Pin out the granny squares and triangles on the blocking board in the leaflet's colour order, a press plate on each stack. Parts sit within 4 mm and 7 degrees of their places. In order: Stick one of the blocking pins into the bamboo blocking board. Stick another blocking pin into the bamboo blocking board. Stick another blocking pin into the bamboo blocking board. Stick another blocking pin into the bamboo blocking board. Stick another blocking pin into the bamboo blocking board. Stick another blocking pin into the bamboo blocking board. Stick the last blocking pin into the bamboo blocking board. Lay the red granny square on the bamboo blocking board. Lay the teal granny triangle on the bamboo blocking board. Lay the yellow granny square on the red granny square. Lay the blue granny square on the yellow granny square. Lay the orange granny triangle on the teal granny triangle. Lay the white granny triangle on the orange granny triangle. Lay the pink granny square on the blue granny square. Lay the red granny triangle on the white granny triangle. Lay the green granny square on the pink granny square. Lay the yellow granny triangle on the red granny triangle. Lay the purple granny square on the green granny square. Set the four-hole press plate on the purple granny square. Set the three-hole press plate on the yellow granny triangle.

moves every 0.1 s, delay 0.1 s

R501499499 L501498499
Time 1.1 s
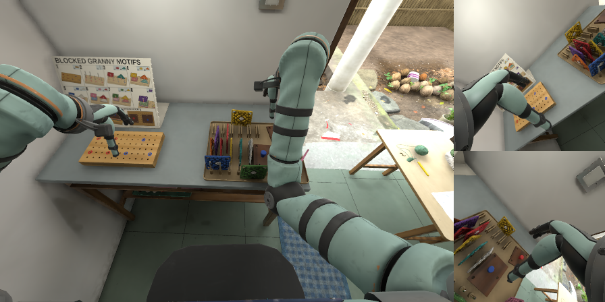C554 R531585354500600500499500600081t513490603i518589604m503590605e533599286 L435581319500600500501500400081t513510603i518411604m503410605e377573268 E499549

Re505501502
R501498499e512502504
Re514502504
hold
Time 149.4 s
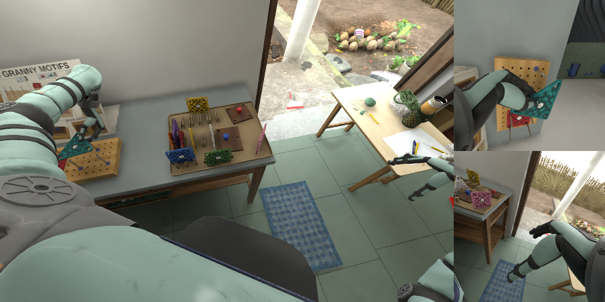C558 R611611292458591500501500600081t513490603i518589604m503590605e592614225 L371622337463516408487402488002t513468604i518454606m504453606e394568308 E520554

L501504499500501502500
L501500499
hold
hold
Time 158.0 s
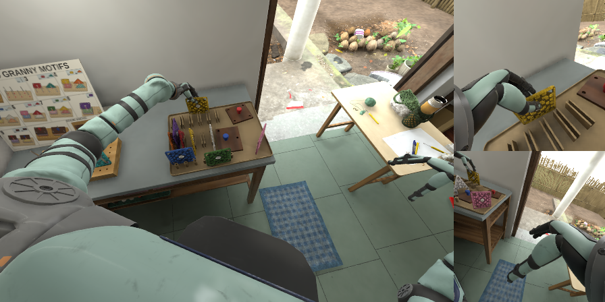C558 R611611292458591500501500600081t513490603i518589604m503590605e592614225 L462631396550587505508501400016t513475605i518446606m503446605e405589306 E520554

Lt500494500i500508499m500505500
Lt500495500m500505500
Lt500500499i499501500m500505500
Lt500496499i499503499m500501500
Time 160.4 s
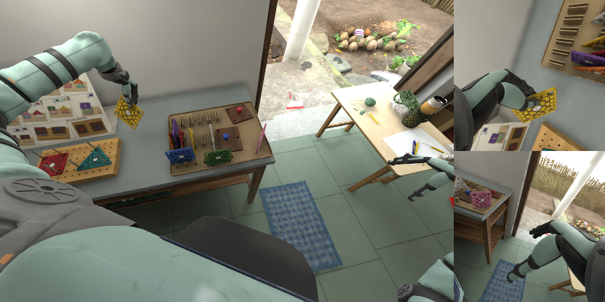C558 R611611292457591500501500600081t513490603i518589604m503590605e592614225 L407611367481588456483453413002t512468605i518454606m503453605e382554299 E520554

L450500472485510510500e494494491
L450501471485510510500
L450503471484510509500
L450504471484510509500
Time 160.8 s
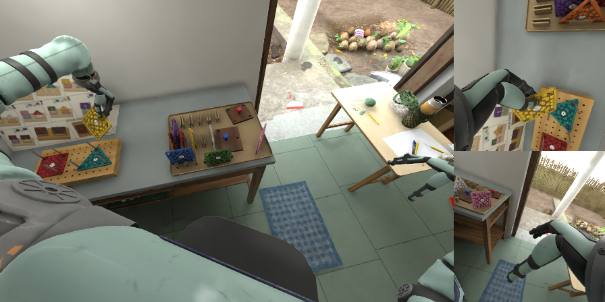C558 R611611292458591500501500600081t513490603i518589604m503590605e592614225 L384611355461572443480433429002t512468605i518454606m503453605e379550294 E520554

L450504471483510508500
L451505472482510507500
L452507472482510507500
L452509472481510507500
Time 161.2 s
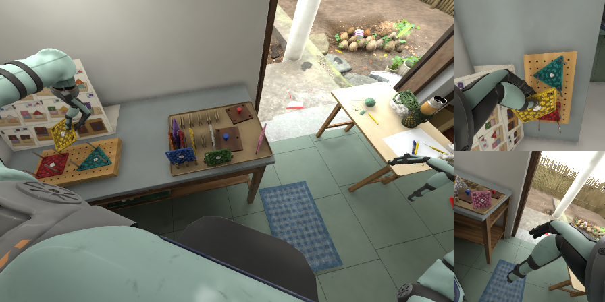C558 R611611292458591500501500600081t513490603i518589604m503590605e592614225 L362613343444551435479415451002t512468605i518454606m503453605e378550292 E520554

L454512473480510506500
L461514476481509505500
L471516481482508505500
L482516488486507504500
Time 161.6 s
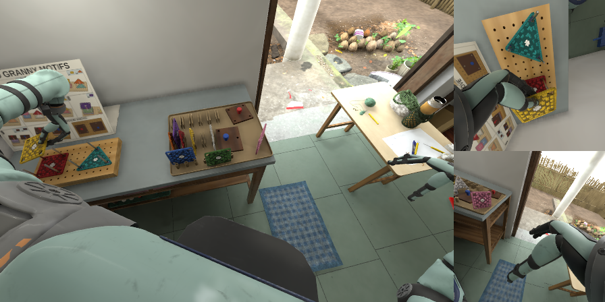C558 R611611292458591500501500600081t513490603i518589604m503590605e592614225 L341618332432527432482404480002t512468605i518454606m503453605e379557292 E520554

L492514494491504502500
L498510497495502501500
L500505498
hold
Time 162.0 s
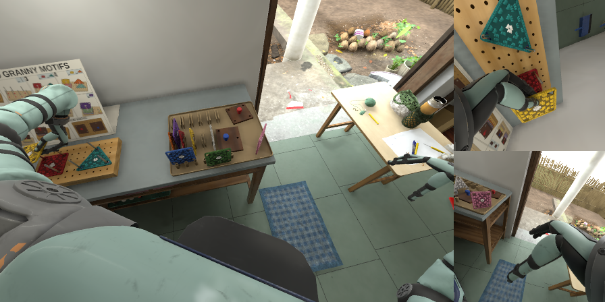C558 R611611292458591500501500600081t513490603i518589604m503590605e592614225 L336624329427514433484401497002t512468605i518454606m503453605e383566296 E520554

hold
hold
hold
L501502499504499502500
L502505499508498503500
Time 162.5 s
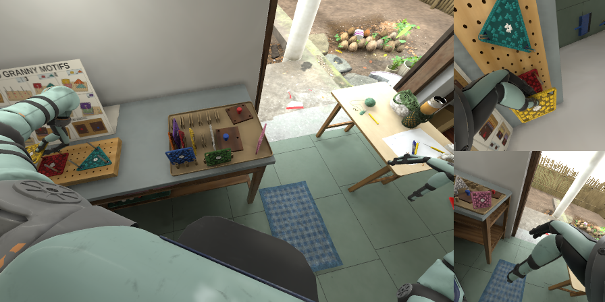C558 R611611292458591500501500600081t513490603i518589604m503590605e592614225 L336625329426514434485401496002t512468605i518454606m503453605e382566295 E520554

L502506498506498502500
L500506498
L500506499
L500506499
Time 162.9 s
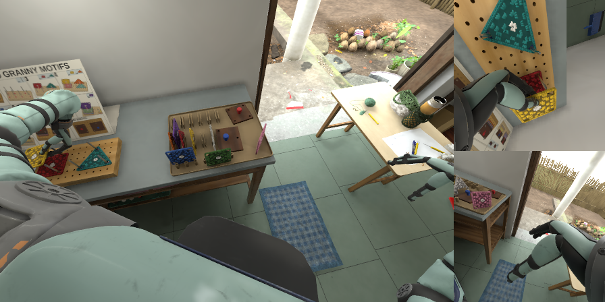C558 R611611292458591500501500600081t513490603i518589604m503590605e592614225 L336628329428516433488401489002t512468605i518454606m503453605e382567295 E520554

L500507499
L499507498
L500507498
L501507499
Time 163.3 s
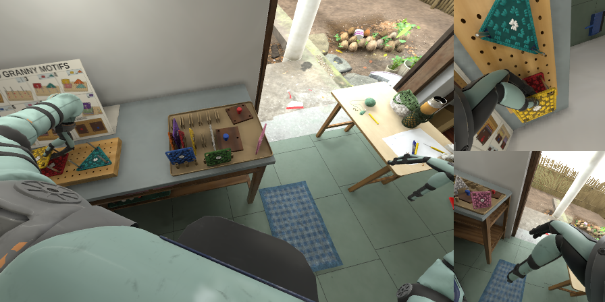C558 R611611292458591500501500600081t513490603i518589604m503590605e592614225 L336632328428516433488401489002t512468605i518454606m503453605e384571296 E520554

L501504500
hold
hold
hold
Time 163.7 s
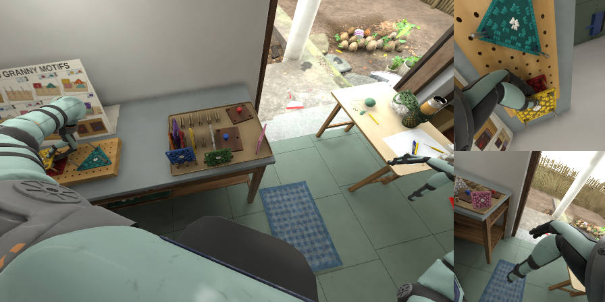C558 R611611292458591500501500600081t513490603i518589604m503590605e592614225 L336634329428516433488401489002t512468605i518454606m503453605e385572296 E520554

hold
hold
L500500498504500493500t500493498i500506498m500502499
L499501498507500487500t500498499i500502499m500501499
L499502498508500486500t500501500i500499500m500499500
